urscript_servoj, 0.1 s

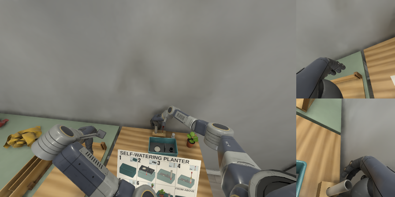R joints 28 64 -90 33 109 -44 -59, 653 -204 116, 0 0 -100, 67 74 0, 39, tips 15 20 124, 24 74 125, 6 74 126, -10 40 66, -21 39 59. L joints -61 54 68 124 -40 -98 -38, 440 169 350, 0 0 -100, -100 0 0, 96, tips 15 12 123, 21 -106 124, 4 -106 125, -13 -107 122, -28 -104 102. Torso joints 739. Base. Camera 120 -20 816, 78 -17 -60, -21 -98 0
servoj([0.4898, 1.1232, -1.5736, 0.5790, 1.9040, -0.7639, -1.0335]) # right
rq_move(151) # right
set_thumb([0.015, 0.020, 0.124]) # right
set_index([0.024, 0.074, 0.125]) # right
set_middle([0.006, 0.074, 0.126]) # right
set_ring([-0.010, 0.040, 0.066]) # right
set_little([-0.021, 0.039, 0.059]) # right
servoj([-1.0605, 0.9367, 1.1814, 2.1713, -0.6953, -1.7176, -0.6627]) # left
rq_move(0) # left
set_thumb([0.015, 0.012, 0.123]) # left
set_index([0.021, -0.106, 0.124]) # left
set_middle([0.004, -0.106, 0.125]) # left
set_ring([-0.013, -0.107, 0.122]) # left
set_little([-0.028, -0.104, 0.102]) # left
set_torso([0.739])
set_base([0.000, 0.000, 0.0000])

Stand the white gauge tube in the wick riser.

rq_move(180) # right
set_thumb([0.016, 0.028, 0.125]) # right
set_index([0.022, 0.071, 0.126]) # right
set_middle([0.004, 0.070, 0.127]) # right
set_ring([-0.010, 0.040, 0.067]) # right
set_base([0.000, 0.000, -0.0001])
